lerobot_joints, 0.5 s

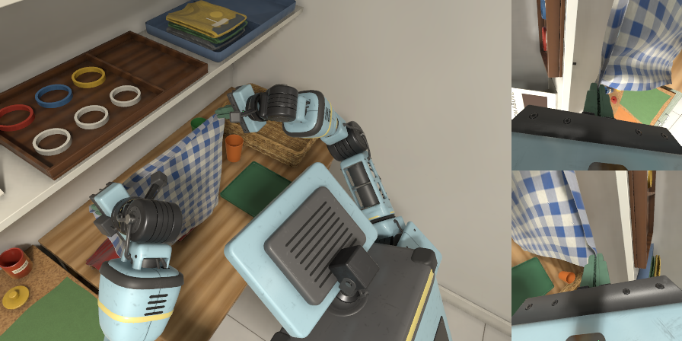R joints 153 32 -69 84 67 -91 -43, 635 -198 1270, 84 2 -54, 54 -1 84, 2. L joints 151 31 -66 84 64 -94 -44, 636 199 1270, 84 0 -54, -54 0 -84, 2. Torso joints 301. Base. Camera 172 386 1867, 34 -58 -74, -82 -56 7
{"right_j1.pos": 153.0, "right_j2.pos": 32.4, "right_j3.pos": -69.0, "right_j4.pos": 83.9, "right_j5.pos": 66.7, "right_j6.pos": -91.3, "right_j7.pos": -42.9, "right_grip.pos": 2, "left_j1.pos": 150.8, "left_j2.pos": 31.4, "left_j3.pos": -65.6, "left_j4.pos": 83.8, "left_j5.pos": 63.8, "left_j6.pos": -93.8, "left_j7.pos": -44.2, "left_grip.pos": 2, "t1.pos": 300.8, "forward.pos": 0.0, "left.pos": 0.0, "turn_left.pos": 0.0}

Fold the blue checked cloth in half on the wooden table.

{"right_j1.pos": 152.4, "right_j2.pos": 32.4, "right_j3.pos": -69.3, "right_j4.pos": 84.2, "right_j5.pos": 66.5, "right_j6.pos": -91.8, "right_j7.pos": -42.5, "right_grip.pos": 0, "left_j1.pos": 150.3, "left_j2.pos": 31.2, "left_j3.pos": -65.9, "left_j4.pos": 83.9, "left_j5.pos": 63.6, "left_j6.pos": -94.1, "left_j7.pos": -43.8, "left_grip.pos": 1, "t1.pos": 300.8, "forward.pos": 0.0, "left.pos": 0.0, "turn_left.pos": 0.0}
